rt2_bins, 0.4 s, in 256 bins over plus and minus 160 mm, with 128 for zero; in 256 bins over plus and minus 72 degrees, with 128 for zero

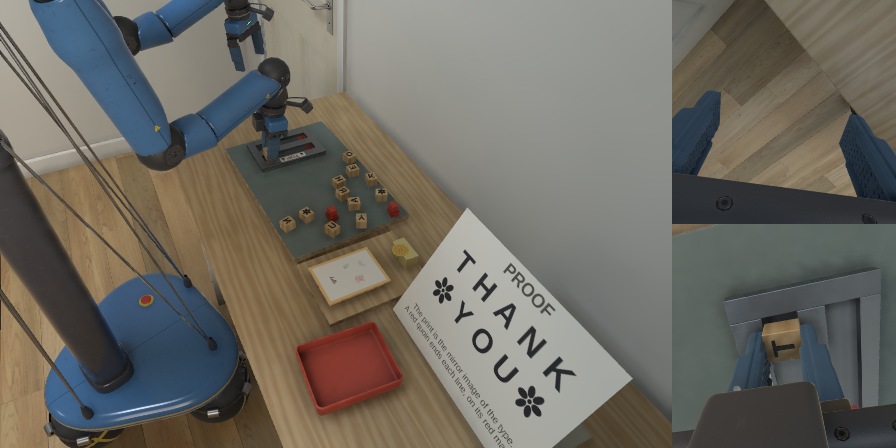R 463 -133 53, -5 14 -99, 28 95 12, 27. L 612 143 159, 9 -4 -100, -93 -35 -7, 94. Camera -132 -1029 817, 49 52 -70, 73 -68 0

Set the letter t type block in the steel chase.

0 127 129 124 120 130 128 254 128 128 128 128 128 128 0
